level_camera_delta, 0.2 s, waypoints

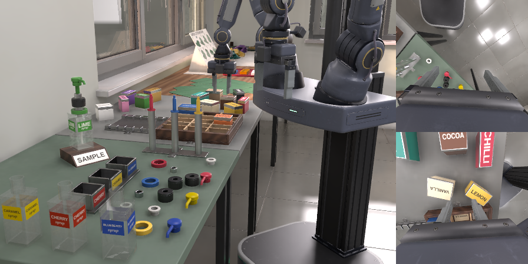R 98 379 1829, -1 100 0, 95 0 -31, 47. L 195 236 1143, 0 100 0, 49 0 -87, 110. Base. Camera 495, 0 29 96, 100 0 0

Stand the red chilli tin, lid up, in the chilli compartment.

R546500544501501499500 L500500500500500500500
